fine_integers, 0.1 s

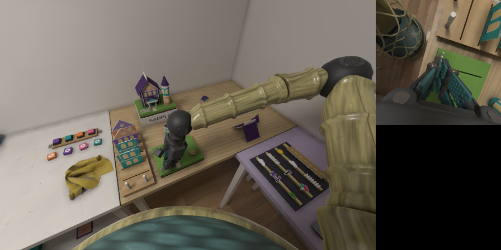R 436 109 75, -10 22 -97, 87 50 2, 2. Base. Head 5 45. Camera 131 6 620, 71 6 -70, 8 -100 0
43614,10922,7498,-14609,-25430,-2116,246,0,0,0,813,7815

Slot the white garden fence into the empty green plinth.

43762,11208,7291,-14611,-25348,-1905,12,0,0,2,811,7814
